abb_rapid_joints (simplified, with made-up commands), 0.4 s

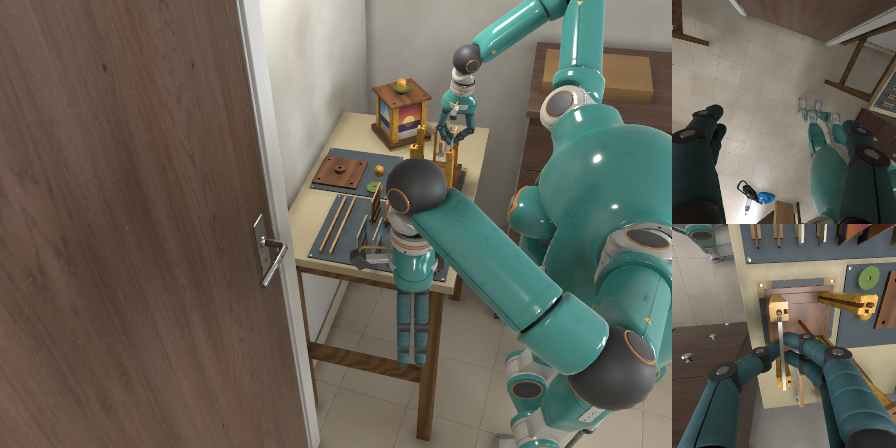R joints 60 132 -72 132 -76 54 -150, 259 -482 165, 8 -3 -100, 97 -24 9, 0, tips 0 -11 145, 12 5 146, -12 6 146. L joints 110 90 -61 98 -65 115 -49, 398 351 417, 0 -1 -100, 0 -100 1, 126, tips 0 75 145, 12 -74 147, -12 -74 147. Torso joints 466. Base. Camera 430 937 1111, 9 -74 -66, -100 -7 -5
T_ROB_R: MoveAbsJ [59.8,132.0,-71.7,131.6,-76.5,53.9,-149.6], v10, fine, tool0;
T_ROB_R: g_MoveTo 0.0;
T_ROB_R: Set_thumb [0.0,-10.7,144.5];
T_ROB_R: Set_index [11.5,5.4,146.0];
T_ROB_R: Set_middle [-11.5,5.5,146.0];
T_ROB_L: MoveAbsJ [110.4,89.9,-61.5,98.4,-65.1,115.0,-49.0], v10, fine, tool0;
T_ROB_L: g_MoveTo 126.1;
T_ROB_L: Set_thumb [0.0,75.1,145.4];
T_ROB_L: Set_index [11.5,-74.0,146.6];
T_ROB_L: Set_middle [-11.5,-74.0,146.6];
Set_torso [465.9];
Set_base [0.0,0.0,0.0];

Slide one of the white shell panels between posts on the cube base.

T_ROB_R: MoveAbsJ [54.5,126.5,-75.8,131.8,-87.2,45.4,-142.6], v150, fine, tool0;
T_ROB_R: Set_thumb [0.0,-0.6,139.7];
T_ROB_R: Set_index [11.5,-4.1,141.9];
T_ROB_R: Set_middle [-11.5,-4.0,141.9];
Set_base [-0.1,0.1,0.0];
